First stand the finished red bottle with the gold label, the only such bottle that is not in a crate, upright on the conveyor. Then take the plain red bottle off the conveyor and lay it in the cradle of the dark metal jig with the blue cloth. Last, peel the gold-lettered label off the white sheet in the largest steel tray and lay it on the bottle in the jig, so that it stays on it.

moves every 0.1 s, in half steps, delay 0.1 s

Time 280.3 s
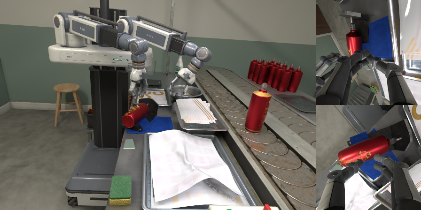C523 R478596493497599514553489584025t500478645i512520647m488520647e460531499 L521592500446584500580551470000t500504643i512496646m488496646e534535514

R510516519494468503500
R508512515494476503500
R503508511496484503500
R502502505497492501500
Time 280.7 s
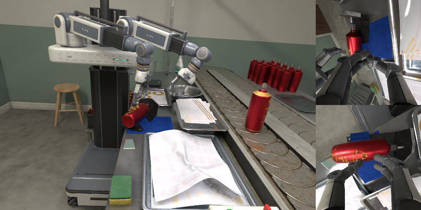C523 R480599496492599509537494593025t500478645i512520647m488520647e464534504 L521592500446584500580551470000t500504643i512496646m488496646e534535514

hold
hold
hold
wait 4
R497512501499500502500
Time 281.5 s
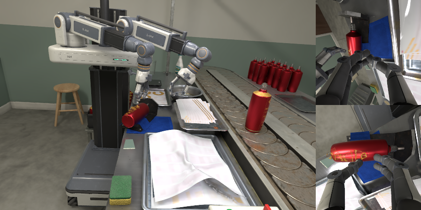C523 R480599496492599509536495593025t500478645i512520647m488520647e464534505 L521592500446584500580551470000t500504643i512496646m488496646e534535514

R496526500498498504500
R495532497497498505500
R495528497497500505500
R496522500
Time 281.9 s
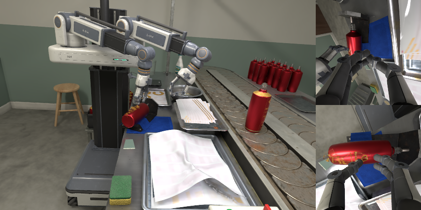C523 R479606495489599507536497593025t500478645i512520647m488520647e465539505 L521592500446584500580551470000t500504643i512496646m488496646e534535514

R497516501499500502500
R500512500
R500508500
R497504501
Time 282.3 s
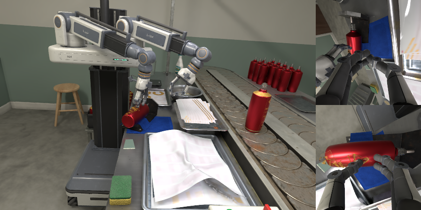C523 R479608495488599507536498593024t500479645i512520647m488520647e466541505 L521592500446584500580551470000t500504643i512496646m488496646e534535514

L496498498
hold
hold
Rt500503501i500496500m500495500
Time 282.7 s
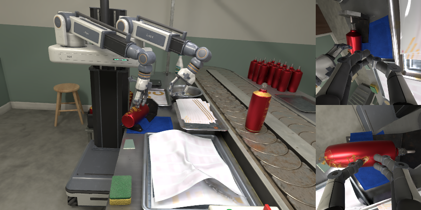C523 R479609495488599506536498593024t500479645i512520647m488520647e466542505 L521592499446584500580551470000t500504643i512496646m488496646e534535514

Rt500504501i500495500m500494500 L499496502
Rt500504500i500495500
Rt500505500i500495500m500494500 Lm500501500
Rt500505500i500495500m500494500
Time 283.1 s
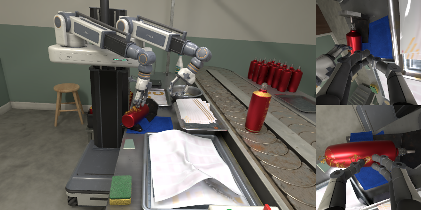C523 R479609495488599506536498593013t500484645i512515647m488514647e466542505 L521591500446584500580551470000t500504643i512496646m488496646e534535514

Ri500495500m500494500
Rt500505500i500494500m500494500 Li500501500
Rt500505500i500494499m500494499 Li500501500
Rt500505500i500493499m500494499
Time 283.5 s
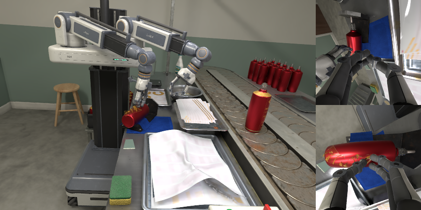C523 R479609495488599507536498593003t500489646i512511648m488506647e466542505 L521591500446584500580551470000t500504643i512497646m488497646e534535514

Rt500505500i500493499m500494500
Rt500501500i500492499
Rt500502499i500496498m500499500
Rt500507497i500492497m500496498
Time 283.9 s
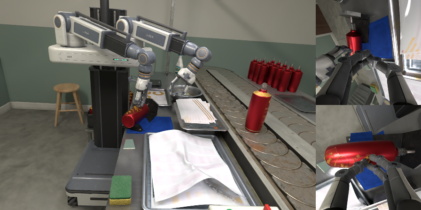C523 R479609495488599507536498593000t500490646i512509648m488502647e466542505 L521591500446584500580551470000t500504643i512497646m488497646e534535514

Rt500512495i500490495m500494496
Rt500513494i500488495m500492496
hold
hold
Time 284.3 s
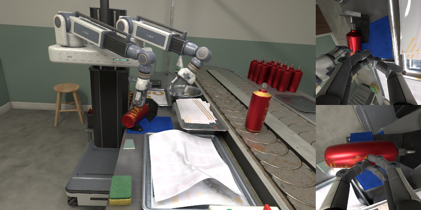C523 R479609495488599507536498593000t500495644i512506647m488499645e466542505 L521591500446584500580551470000t500504643i512497646m488497646e534535514

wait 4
Rt500509496
R500496500
R499486497
R499478497
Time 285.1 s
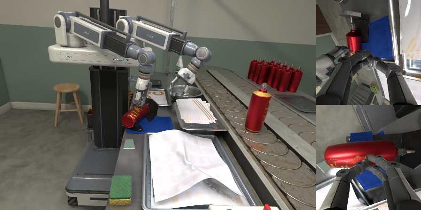C523 R479608495488599507536498593000t500495644i512506647m488499645e466541505 L521591500446584500580551470000t500504643i512497646m488497646e534535514

R497472496499500497500 L497498501
R498472495
R497472494
R497472492
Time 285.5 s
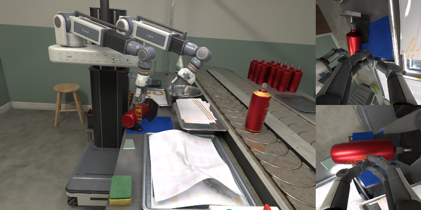C523 R479603494489599506536498593000t500495644i512506647m488499645e465536504 L521592500446584500580551470000t500504643i512497646m488497646e534535514

R497468489499500497500
R496466487497500496500
R492464485497500496500
R492464485497500496500
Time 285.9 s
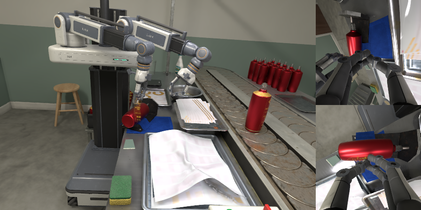C523 R479596491491599505536498593000t500495644i512506647m488499645e464531502 L521592500446584500580551470000t500504643i512497646m488497646e534535514

R491464482497500496500
R491464482497500496500
R491464482497500496500
R491464482
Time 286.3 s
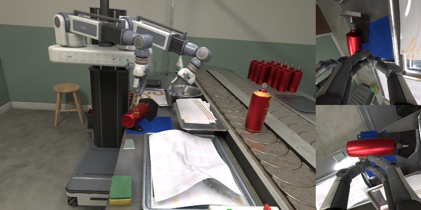C523 R477589487494600503536499593000t500495644i512506647m488499645e461525500 L521592500446584500580551470000t500504643i512497646m488497646e534535514

R491464482497500496500
R490466481
R490466481497500496500
R491466479
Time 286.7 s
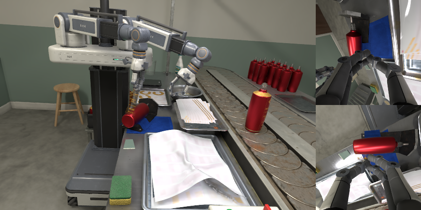C523 R476582483495600502536500593000t500495644i512506647m488499645e459520498 L521592500446584500580551470000t500504643i512497646m488497646e534535514

R489466478499500497500
R489466478497500496500
R488466480497500496500
R490466481499500497500
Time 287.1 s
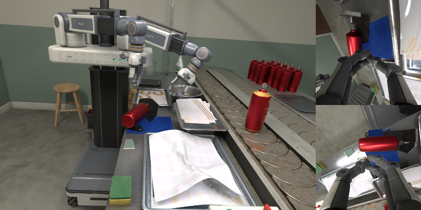C523 R474575478498600501536500593000t500495644i512506647m488499645e456513494 L521592500446584500580551470000t500504643i512497646m488497646e534535514

R490470481499500497500
R490474484499500497500
R493484492
hold
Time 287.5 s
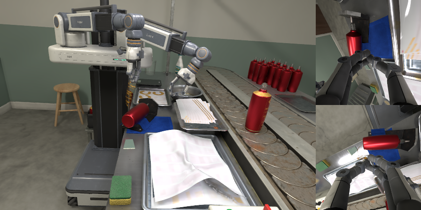C523 R472570475500600500536500593000t500495644i512506647m488499645e454509492 L521592500446584500580551470000t500504643i512497646m488497646e534535514

hold
hold
hold
hold
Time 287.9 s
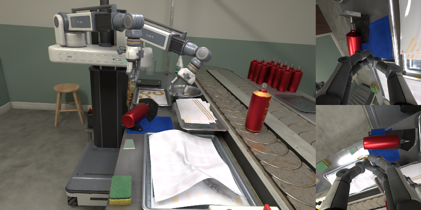C523 R472570475500600500536500593000t500495644i512506647m488499645e454509492 L521592500446584500580551470000t500504643i512497646m488497646e534535514

hold
hold
hold
hold
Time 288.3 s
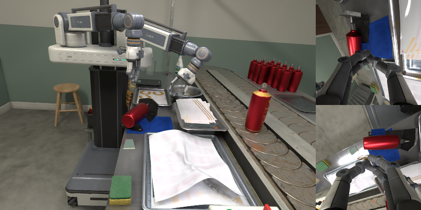C523 R472570475500600500536500593000t500495644i512506647m488499645e454509492 L521592500446584500580551470000t500504643i512497646m488497646e534535514

hold
hold
hold
hold
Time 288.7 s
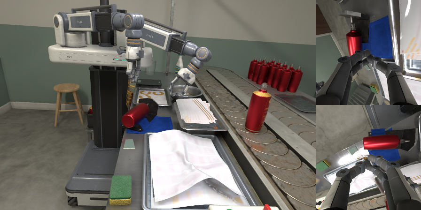C523 R472570475500600500536500593000t500495644i512506647m488499645e454509492 L521592500446584500580551470000t500504643i512497646m488497646e534535514

R499498502500504500500
R500498500500510500500
R502498501501518498500
R503498499501524498500 Lt500499501
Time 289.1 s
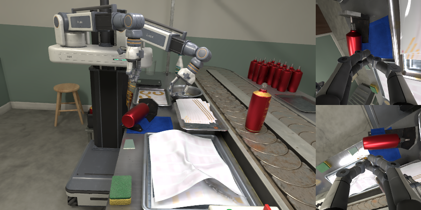C523 R473570475500600501542499591000t500495644i512506647m488499645e454509492 L521592500446584500580551470000t500504643i512497646m488497646e534535514

R504498500500532500500
R505498498500536500500
R505498498500538500500
R504498497500538500500
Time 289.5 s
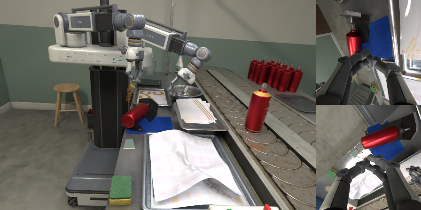C523 R474570474500600501564499577000t500495644i512506647m488499645e455510491 L521592500446584500580551470000t500504644i512496646m488496646e534535514

R504498497500538500500
R504498497500538500500 Lt500500499
R505498496500540500500
R503498495500540500500
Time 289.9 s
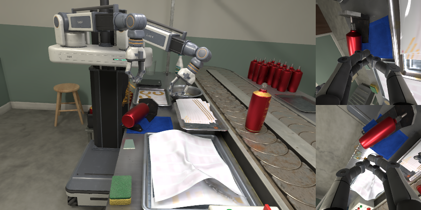C523 R475570473500600501583500556000t500495644i512506647m488499645e456510490 L521592500446584500580551470000t500504644i512496646m488496646e534535514

R503498495500538500500
R502498496500538500500
R500498496500538500500
R500498496500538500500
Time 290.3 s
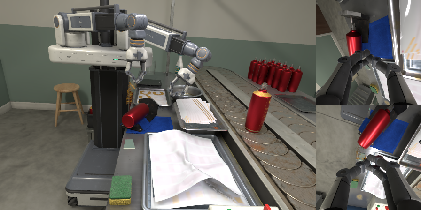C523 R476570472500600501595500530000t500495644i512505647m488499645e457510489 L521592500446584500580551470000t500504643i512496646m488496646e534535514

R501498494500538500500
R499498493498538499500
R498498495498538499500
R498498495501538498500
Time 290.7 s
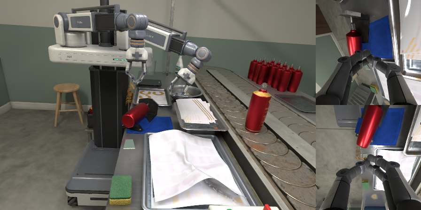C523 R476570470500600500600500503000t500495644i512505647m488499645e458510488 L521592500446584500580551470000t500504643i512496646m488496646e534535514

R497498494501538498500
R497498494500538500500
R496496495500538500500
R496496495500538500500
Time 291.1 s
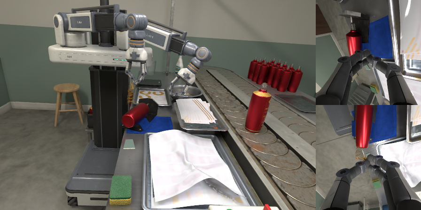C523 R476570469500600500597500474000t500495644i512505646m488499645e457510487 L521592500446584500580551470000t500504643i512496646m488496646e534535514

R494498495500538500500
R494498495500538500500
R494498495500540500500
R493498496500540500500
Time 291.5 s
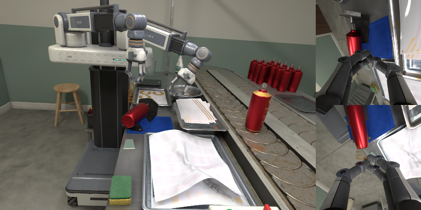C523 R475570468500600500585500448000t500495644i512505646m488499645e457510485 L521592500446584500580551470000t500504643i512496646m488496646e534535514

R493498496500538500500
R493498496500538500500
R493498496500538500500
R492498498500538500500
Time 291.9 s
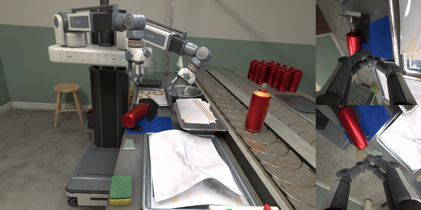C523 R474570467500600500567500426000t500495644i512505646m488499645e456510485 L521592500446584500580551470000t500504643i512496646m488496646e534535514

R490498497501538498500
R490498497501538498500
R489498499500538500500
R491498500500538500500
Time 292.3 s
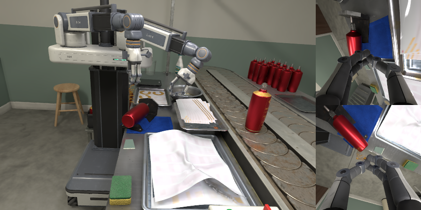C523 R472570466500600500544500410000t500496644i512504646m488499645e454510484 L521592499446584500580551470000t500504643i512496646m488496646e534535514

R491498500500538500500
R489498499500538500500
R488498501500538500500
R489498503500538500500t500508496
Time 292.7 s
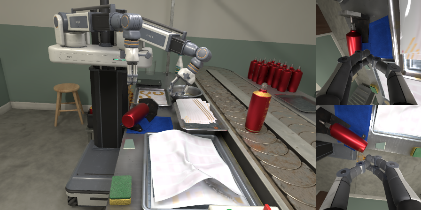C523 R471570466500600500517500401000t500496644i512502645m488500646e453510484 L521592500446584500580551470000t500504643i512496646m488496646e534535514

R489498503500538500500
R489498503500538500500
R489498503500538500500
R489498503500538500500
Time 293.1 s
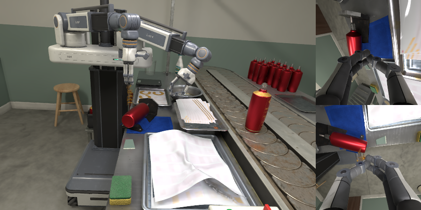C523 R469570466500600500489500401000t500496644i512502645m488500646e451510485 L521592500446584500580551470000t500504643i512496646m488496646e534535514

R491498504500534500500
R494498503500528500500
R494498503500520500500
R495498502500514500500
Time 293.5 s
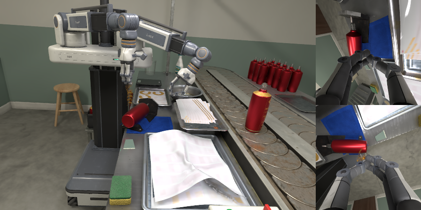C523 R468571467500600500468500405000t500496644i512502645m488500646e450510485 L521592500446584500580551470000t500504643i512496646m488496646e534535514

R496496503500508500500
hold
hold
hold
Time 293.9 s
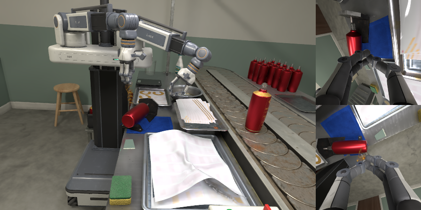C523 R467570467500600500464500407000t500496644i512502645m488500646e450510485 L521592500446584500580551470000t500504643i512496646m488496646e534535514

hold
hold
hold
hold
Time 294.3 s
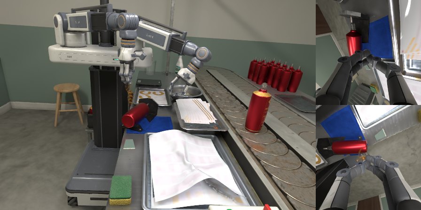C523 R467570467500600500465500406000t500496644i512502645m488500646e450510485 L521592500446584500580551470000t500504643i512496646m488496646e534535514

hold
hold
hold
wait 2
R493508487
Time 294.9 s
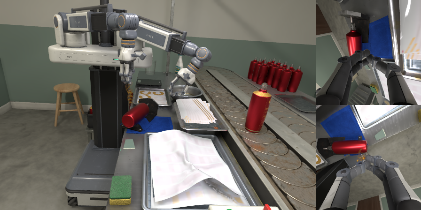C523 R467570467500600500465500406000t500496644i512502645m488500646e450510485 L521592500446584500580551470000t500504643i512496646m488496646e534535514

R488516476
R486520470
R486522470
R487526473
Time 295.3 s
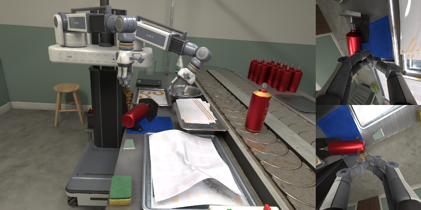C523 R465574462500600500465500406000t500496644i512502645m488500646e448513480 L521592499446584500580551470000t500504643i512496646m488496646e534535514

R489528478
R491532486
R495534493
R496536500
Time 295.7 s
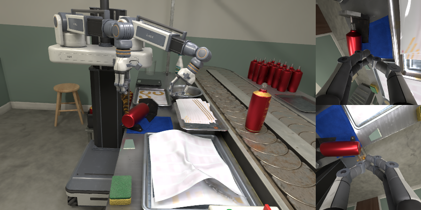C523 R463581458500600500465500406000t500496644i512502645m488500646e447519477 L521592499446584500580551470000t500504643i512496646m488496646e534535514

R498536504
R502530513500502500500
R505522521500504500500
R507514526500504500500
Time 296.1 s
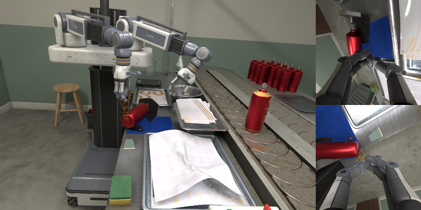C523 R464588459500600500464500407000t500496644i512502645m488500646e448525479 L521592499446584500580551470000t500504643i512496646m488496646e534535514

R508508529500504500500
R509502530501506498500
R508502531501506498500
R508502531500506500500
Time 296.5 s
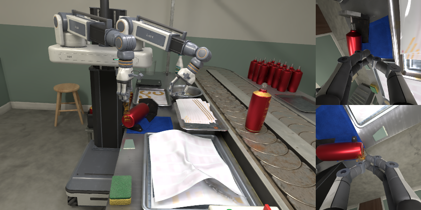C523 R466590465500600501460501408000t500496644i512501645m488500646e449526484 L521592500446584500580551470000t500504643i512496646m488496646e534535514

R509502530500508500500
R508502527500510500500
R508504527500510500500
R507504526500510500500
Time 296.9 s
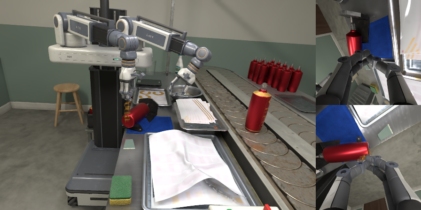C523 R468591471500600501455500411000t500496644i512501645m488500646e451527489 L521592500446584500580551470000t500504643i512496646m488496646e534535514

R507504526500510500500
R508504524500512500500
R508504524501514498500
R508504524501514498500
